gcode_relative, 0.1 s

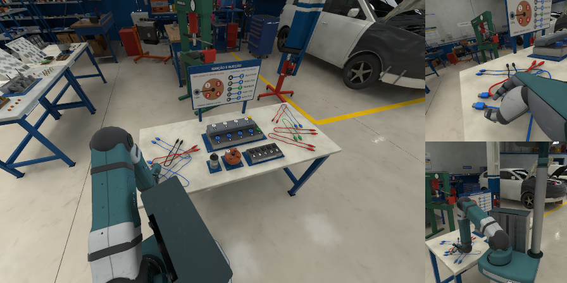R -71 -528 843, 34 -72 -60, -90 -43 0, 15, tips 15 26 125, 15 67 126, 6 44 74. Base. Head -124 47. Camera -105 107 1625, -38 -57 -73, -83 56 0

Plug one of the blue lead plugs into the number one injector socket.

G91 G1 X2.5 Y-15.2 Z-2.3 A1.0 B0.5 C1.2 S14.8
